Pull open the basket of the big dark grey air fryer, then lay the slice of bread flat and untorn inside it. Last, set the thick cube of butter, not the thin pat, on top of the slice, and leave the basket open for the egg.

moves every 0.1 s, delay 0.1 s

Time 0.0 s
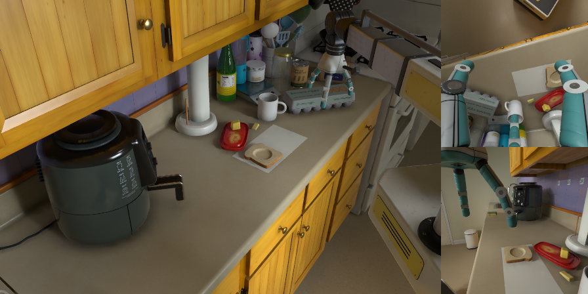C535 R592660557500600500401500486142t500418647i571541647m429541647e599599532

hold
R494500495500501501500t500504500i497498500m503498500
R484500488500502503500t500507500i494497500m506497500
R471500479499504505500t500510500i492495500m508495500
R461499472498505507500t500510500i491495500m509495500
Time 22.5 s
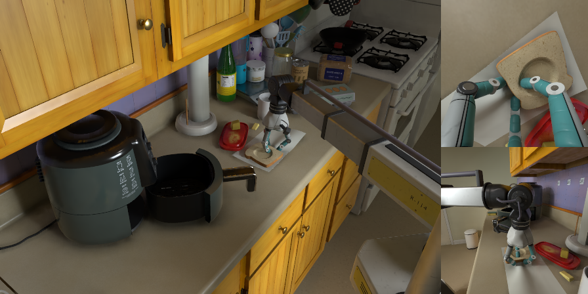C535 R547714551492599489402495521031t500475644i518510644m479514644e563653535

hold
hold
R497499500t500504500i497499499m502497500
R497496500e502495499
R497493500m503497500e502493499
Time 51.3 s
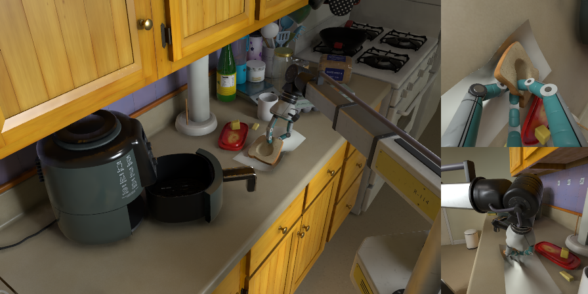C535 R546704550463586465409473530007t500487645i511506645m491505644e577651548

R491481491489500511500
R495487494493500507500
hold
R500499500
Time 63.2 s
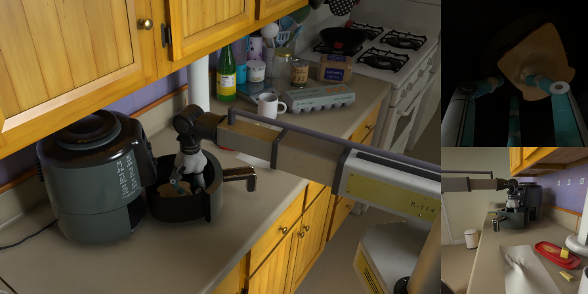C535 R478702481498600500436499577043t500470647i526515647m474515647e501641469

R500499500
R500494500e499495500
R500486500e499486500
R500478500e500480500
R501474500e500476500
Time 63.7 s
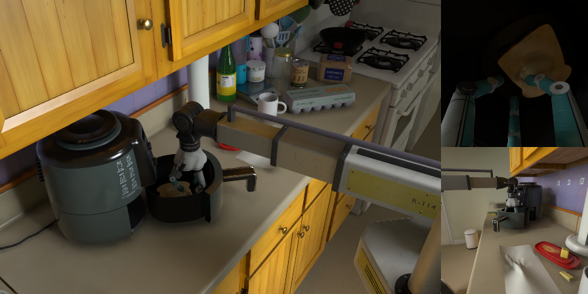C535 R477699481498600500437499577043t500470647i526515647m474515647e501638469

R500474500e500476500
R500479500e499479500
R500487500e499487500
hold
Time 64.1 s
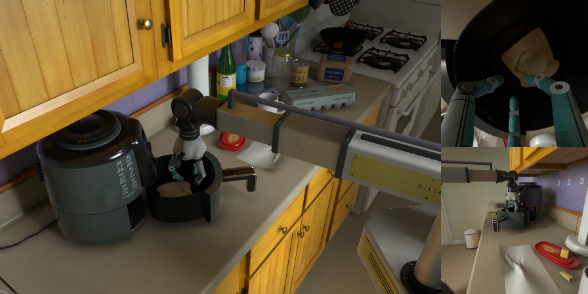C535 R478689481498600500437499577043t500470647i526515647m474515647e501629469

hold
hold
hold
R498500498499503503500
R496499497498505507500
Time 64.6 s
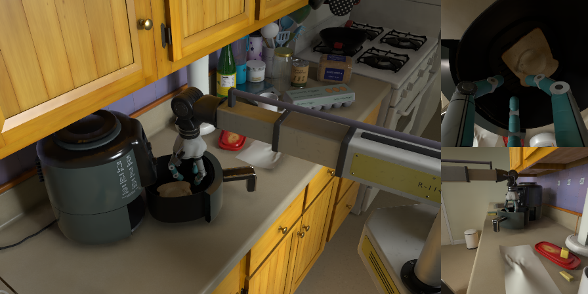C535 R478689481498600500436499577043t500470647i526515647m474515647e501628469

R495498496497508512500
R494496496496509515500
R494494496495511516500
R495492498494511516500
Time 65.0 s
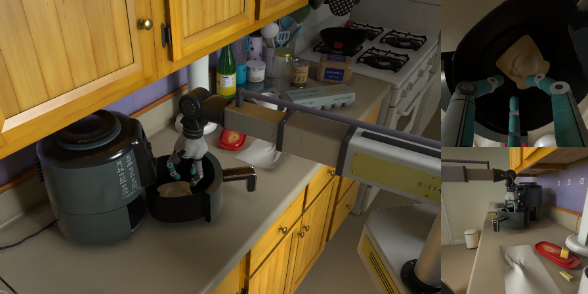C535 R475688479484599497445494583043t500470647i526515647m474515647e507628469

R497490502494511516500
R500488505494511516500t500499500i501501500m499501500
R503487511493511515500t500495500i504502500m496503500
R507485516493511515500t500494500i505503500m495503500
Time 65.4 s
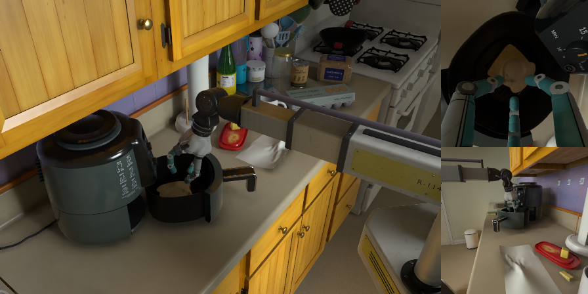C535 R473684480462592493461490591044t500470647i526515647m474515647e518628470

R510483522493511516500
R514482526493511516500
R518482534493511514500
R522484541493513512500
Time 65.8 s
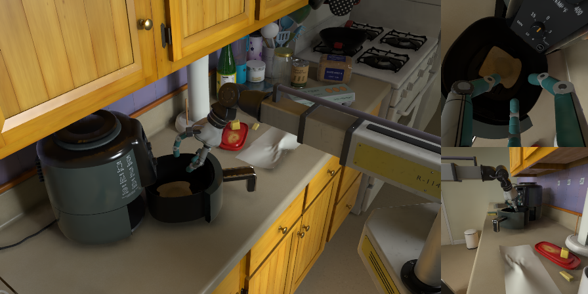C535 R476677488442581492477493597055t500464647i531518647m470518647e532628477

R525489546494514507500
R526494548494515503500
R526498550495515500500
R526500551496516499500
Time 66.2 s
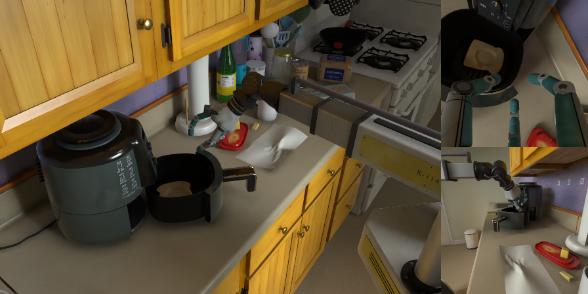C535 R486673506432573497496501600055t500464647i531518647m469518647e545628489

R526502551497517499500
R526503551497518498500
R525505550499519497500
R524506549500519496500
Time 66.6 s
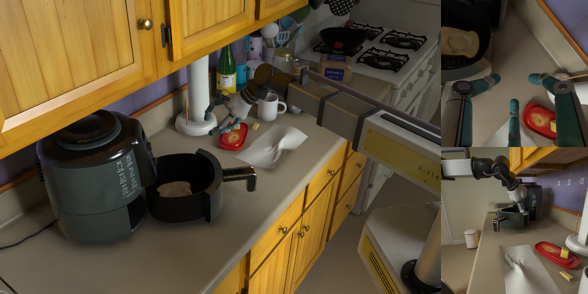C535 R496673527433574509519506598055t500464647i531518647m469518647e552628502

R522507546502519494500
R521507543503519493500
R519507539505518492500
R517506536506517491500
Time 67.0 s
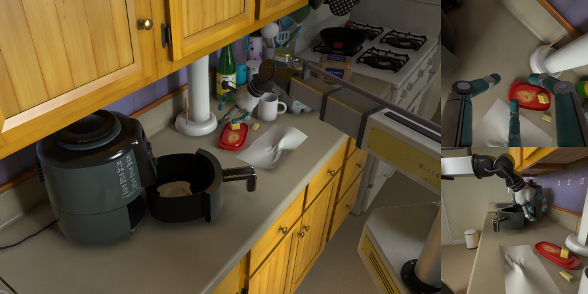C535 R506676546444578526545503589055t500464647i531518647m469518647e555628510

R515504534507517491500
R514502531507516490500
R513501528508516490500
R511499526508515490500
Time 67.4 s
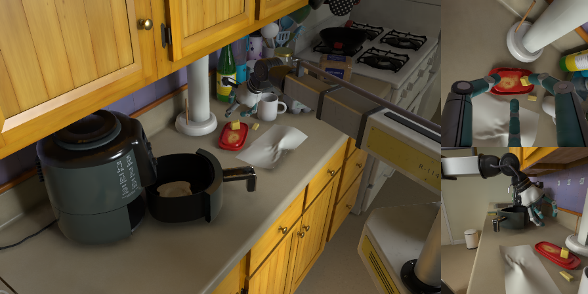C535 R513678561462581544564489576055t500464647i531518647m469518647e551628513

R509497521508512491500
R507496516506509492500
R505496510504506495500
R502497506503504497500
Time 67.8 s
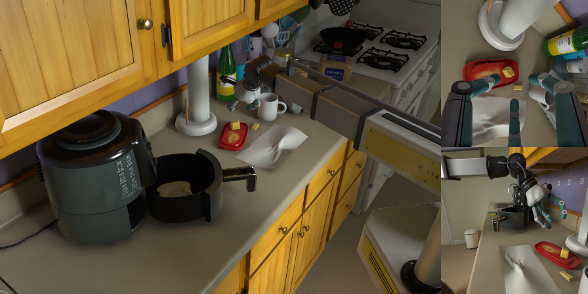C535 R517677570481580557573473563055t500464647i531518647m469518647e545628515

R501498502
R501500500501501499500
hold
R500500500
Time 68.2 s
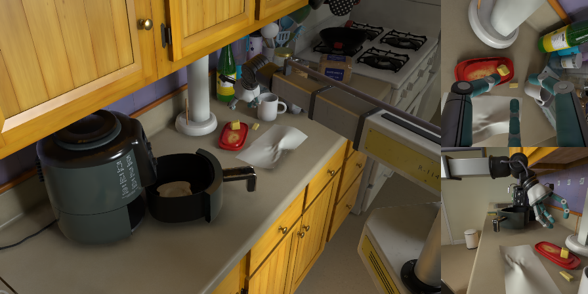C535 R518676572485579560575470559055t500464647i531518647m469518647e543628515

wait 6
R500502500
R500508500e500507500
R500516500e500516500
R500524500e500521501
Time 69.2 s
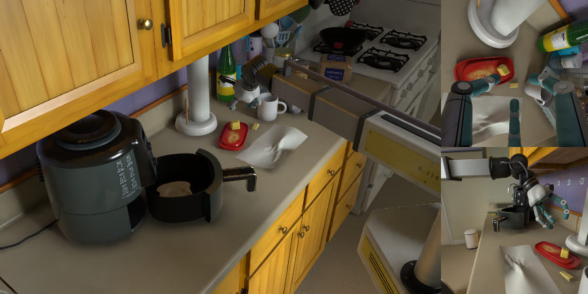C535 R518677572485579560575469559055t500464647i531518647m469518647e543629515

R500530500e499524503
R500530500e499524503
R500528500e500524502
R500527500e500524501
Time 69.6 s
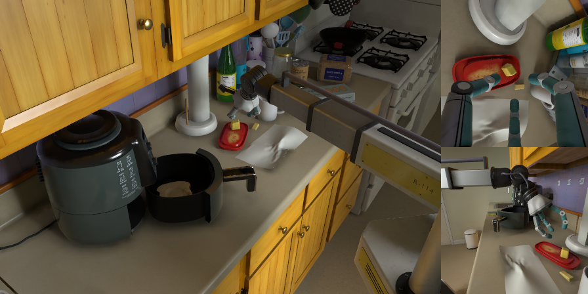C535 R518687572486580558575470559055t500464647i531518647m469518647e542638516

R500526500e501524500
R500521500e501523497
Re501514497
hold
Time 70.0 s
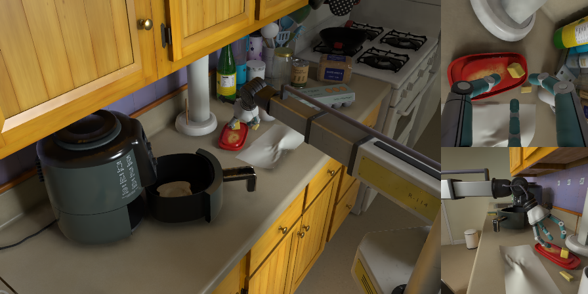C535 R518697572485579559575470559055t500464647i531518647m469518647e542648515

hold
R498502505498500500500
R496505511496500499500
R493508517494500498500
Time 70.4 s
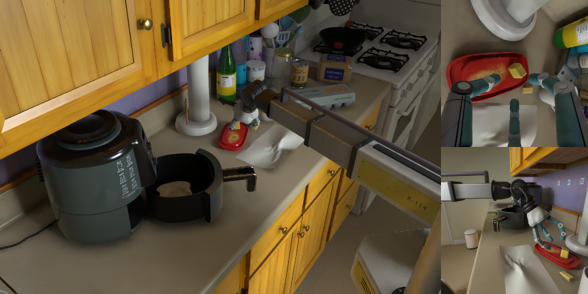C535 R518698572485579559575470559055t500464647i531518647m469518647e542649516

R492511519491500498500
R493513518489500498500
R496513515488500497500
R498511509489500497500
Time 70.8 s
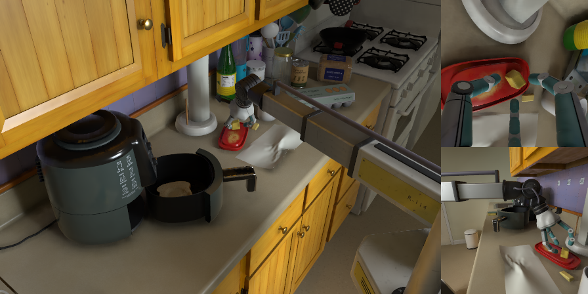C535 R515702579487586550574475562055t500464647i531518647m469518647e538649528

R499508504491500498500
R500505501493500498500
R500503501
R500501501498501499500
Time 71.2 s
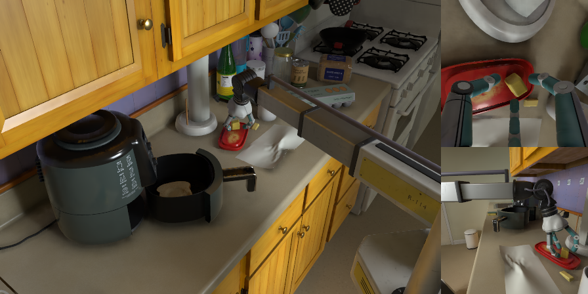C535 R515706581491592538573481565055t500464647i531518647m469518647e535649537

R500501500
Rt500504500i497498500m503498500
Rt500507500i494496500m506496500
Rt500510500i491495500m509495500
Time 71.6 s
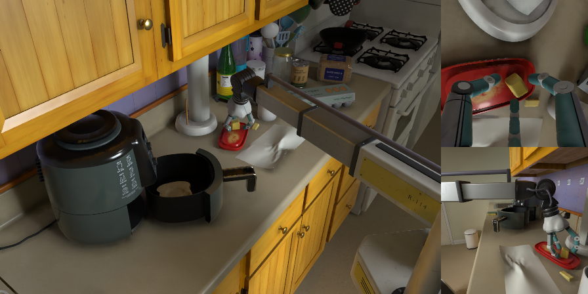C535 R515706581492593536574481565054t500465647i531518647m470518647e534649538

Rt500511500i490494500m510494500
Rt500511500i490494500m510494500
Rt500503499i497498499m503498499
Rt500504498i495497498m504498498
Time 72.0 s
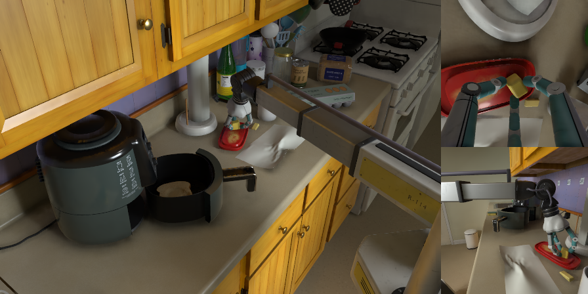C535 R515706581492593536574481565032t500477647i522513648m479512647e534649538

Rt500504498i494497497m504498498
Ri494497498
hold
Ri495497499
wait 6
R500498500
R500492500e501492501
R500483500e501484500
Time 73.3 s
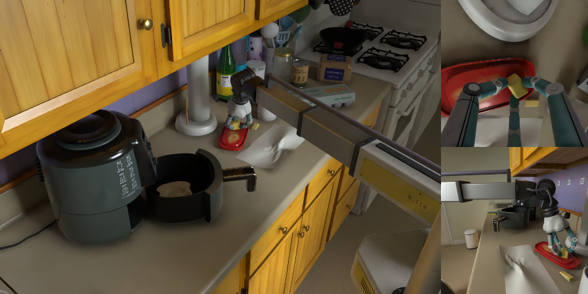C535 R515706581492593536574481565029t500479646i520512647m481511647e534649538

R501475500e501478499
R501470500e502476497
R500470500e502476497
R500471500e501476498
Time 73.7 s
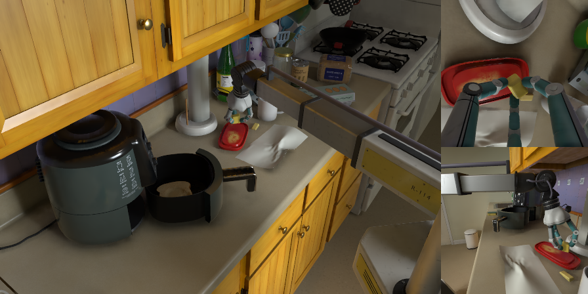C535 R515698581492592537574481565028t500479646i520512647m481511647e535641538

R500471500e501476499
R500473500e500476501
R500478500e499477503
R500487500e500486503
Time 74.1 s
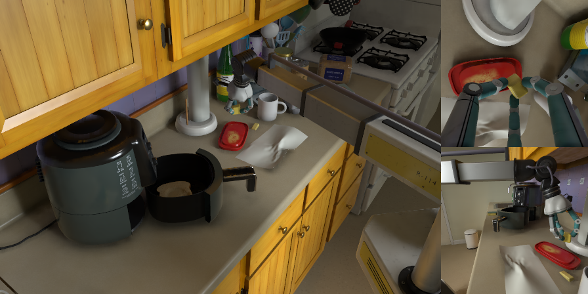C535 R515688581491592538574480565028t500479646i520512647m481511647e535631538

R500496500
hold
hold
hold
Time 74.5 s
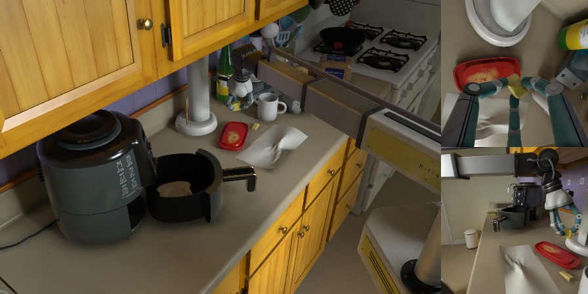C535 R515685581492593536574481565028t500479646i520512647m481511647e534628538

R497498491502497502500
R493496481504493505500
R488492468507489507500
R484490461508486509500
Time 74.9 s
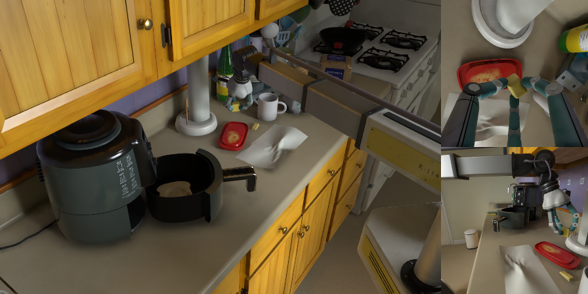C535 R513684578487592538571482568028t500479646i520512647m481511647e536628534

R481489455509484509500
R481488452508483509500
R479488449508483508500
R479488449507483507500
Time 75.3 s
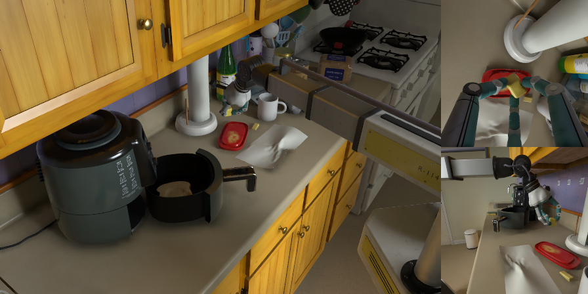C535 R505680561468584544558481579028t500479646i520512647m481511647e541628514

R478489448506483506500
R478490448505484505500
R477492447503483504500
R477495448500482504500
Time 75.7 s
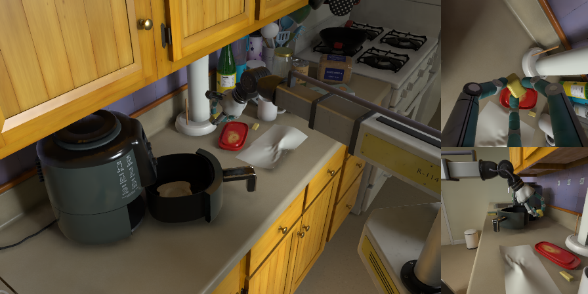C535 R496675540451577542540477589028t500479646i520512647m481511647e543628495

R477497449496482504500
R478499450494481504500
R478499449494481503500
R478500449495481502500
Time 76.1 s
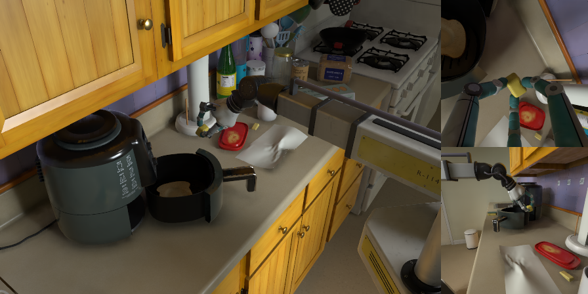C535 R486674518439575526518481597028t500479646i520512647m481511647e542628485

R477502449498481499500
R477506451502482496500
R479511456504485491500
R482516462505488487500
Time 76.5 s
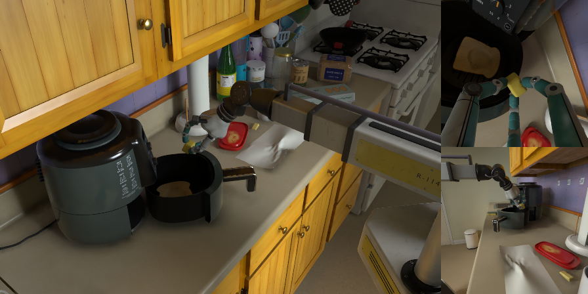C535 R477674497436576508492483598028t500479646i519512647m481511647e536628476

R485517469505490484500
R487517473504491483500
R489513479503492485500
R492510485503494488500
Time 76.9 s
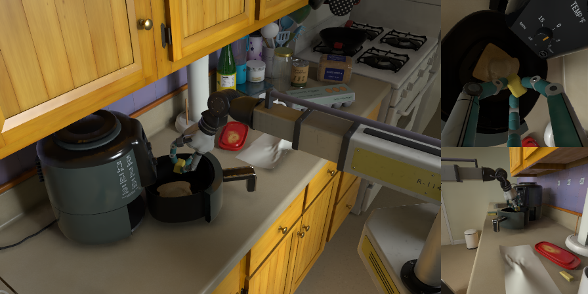C535 R471681483451587505474480595028t500479646i519512647m481511647e522628467

R495506491502496492500
R497504493501498495500
hold
hold
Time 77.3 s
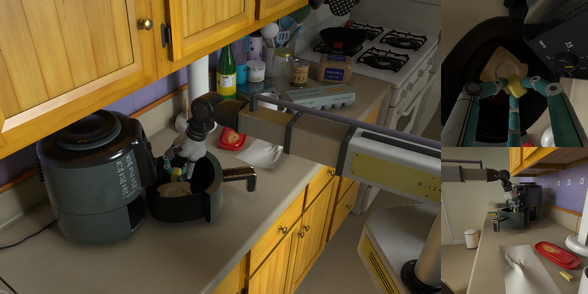C535 R469685479463593505465481592028t500479646i519512647m481511646e513628463

hold
hold
R500505500e500505500
R500513500e500513500
R500522500e499520501
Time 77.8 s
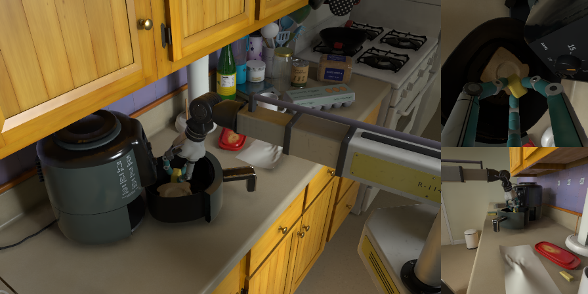C535 R469685478463593505465482592028t500479646i519512647m481511646e513628463

R500527500e498524501
R500529500e497524501
R500528500e498524501
R500523500e502524500
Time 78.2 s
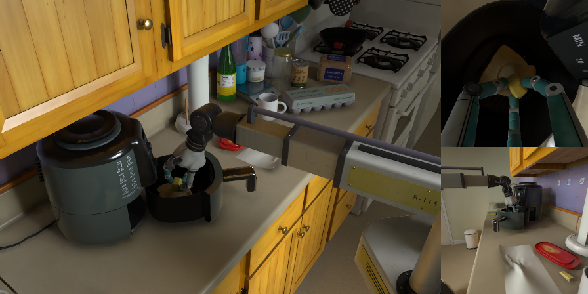C535 R469695478464593505465482592028t500479646i519512647m481511646e513637463

R501514500e502515500
hold
hold
hold
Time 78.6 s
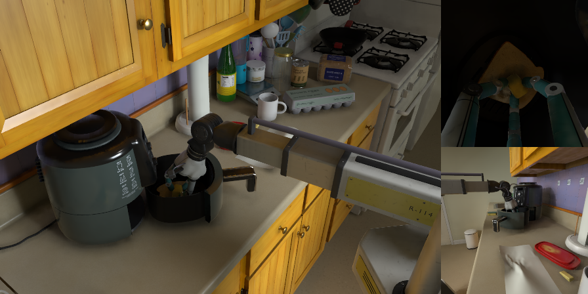C535 R469701478463593505465481592027t500479646i519512647m481511646e513644463

hold
Rt500502500
Rt500499500i499499499m500500499
Rt500494500i503502499m496503500
Rt500492500i505503499m494504500
Ri506503500
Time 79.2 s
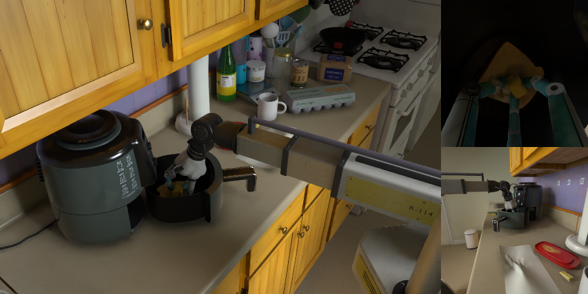C535 R469701478463593505465482592032t500476646i521512646m479512646e513644463

Ri504502500
hold
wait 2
R500497500e499497500
R500489500e499490500
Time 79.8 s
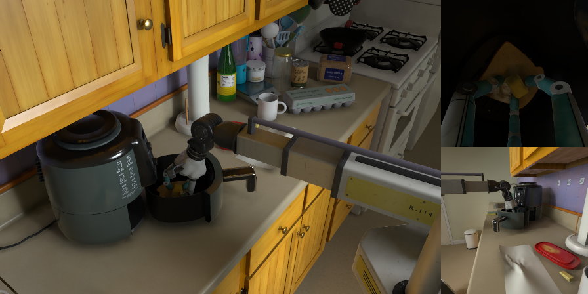C535 R469701478463593505465482592042t500471647i525515646m475514646e513644463

R500480500e500481500
R500473500e501476500
R500470500e503476500
R500470500e503476500
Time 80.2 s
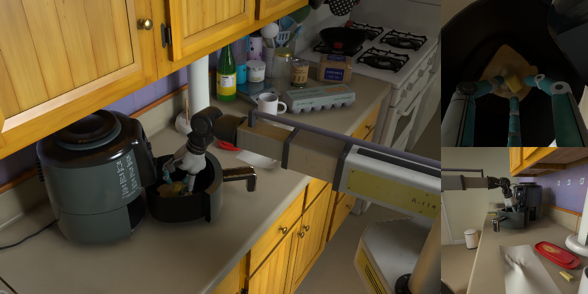C535 R469694478463593505465481592042t500471647i525515646m475514646e513637463

R500473500e500476500
R500479500e497478501
hold
hold
